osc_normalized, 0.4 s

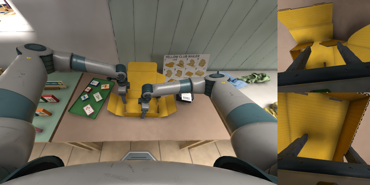R 487 -27 835, 2 10 -99, -100 2 -2, 110. L 561 105 917, 3 0 -100, 100 -2 3, 91. Base. Head 0 53. Camera 126 0 1547, 60 0 -80, 0 -100 0

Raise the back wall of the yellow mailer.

[-0.002, 0.000, 0.001, 0.000, 0.000, 0.000, -0.72, -0.185, 0.002, -0.065, 0.000, 0.000, 0.000, -0.40, 0.000, 0.000, 0.000, 0.000, 0.000]
